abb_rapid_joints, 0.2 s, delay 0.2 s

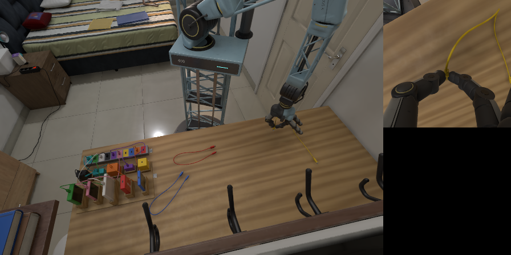R joints -72 54 4 124 -80 1 64, 172 487 148, -4 5 -100, -1 100 5, 1, tips 0 -14 175, 30 126 156, 0 11 178, -30 126 155. Torso joints 727. Camera 904 253 1016, -54 -21 -81, -31 95 -4
MoveAbsJ [-71.8,54.4,4.2,123.7,-80.1,0.6,63.5], vmax, fine, tool0;
g_MoveTo 1.4;
Set_thumb [0.0,-14.1,175.0];
Set_index [30.3,125.7,156.1];
Set_middle [0.0,10.6,177.7];
Set_ring [-30.3,126.4,155.4];
Set_torso [726.7];

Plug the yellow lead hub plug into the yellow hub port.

MoveAbsJ [-59.4,53.6,1.8,133.9,-89.1,-15.4,58.7], vmax, fine, tool0;
g_MoveTo 0.0;
Set_thumb [0.0,17.0,158.0];
Set_index [30.3,125.6,156.2];
Set_middle [0.0,-35.5,145.8];
Set_ring [-30.3,126.8,155.0];
